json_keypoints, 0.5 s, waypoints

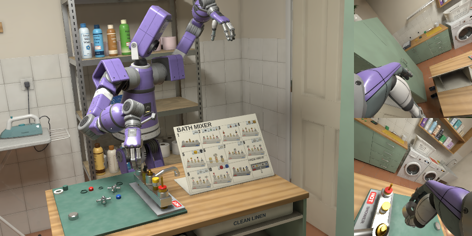R 524 -400 186, 0 0 -100, 74 -67 0, 35, tips 15 21 125, 24 72 125, 6 71 125, -10 44 55. L 348 279 616, 0 0 -100, -100 0 0, 96, tips 15 12 123, 21 -106 124, 4 -106 125, -13 -107 122. Base. Camera 1715 -1160 704, -75 61 -24, 64 76 -7
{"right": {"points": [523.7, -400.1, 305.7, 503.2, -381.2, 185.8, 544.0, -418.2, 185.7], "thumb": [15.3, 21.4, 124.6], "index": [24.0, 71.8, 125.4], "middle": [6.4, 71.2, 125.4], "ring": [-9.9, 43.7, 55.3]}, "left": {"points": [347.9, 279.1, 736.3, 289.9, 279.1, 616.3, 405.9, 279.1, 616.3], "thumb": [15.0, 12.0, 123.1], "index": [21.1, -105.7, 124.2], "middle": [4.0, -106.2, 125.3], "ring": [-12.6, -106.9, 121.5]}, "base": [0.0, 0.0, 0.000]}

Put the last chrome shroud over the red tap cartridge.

{"right": {"points": [633.5, -370.4, 296.9, 616.3, -360.6, 176.8, 651.2, -380.9, 177.0], "thumb": [15.9, 32.9, 122.5], "index": [23.5, 66.2, 124.4], "middle": [6.2, 66.2, 123.9]}, "left": {"points": [348.5, 279.2, 736.1, 290.4, 279.2, 616.1, 406.4, 279.2, 616.1]}, "base": [-0.2, 0.0, 0.000]}
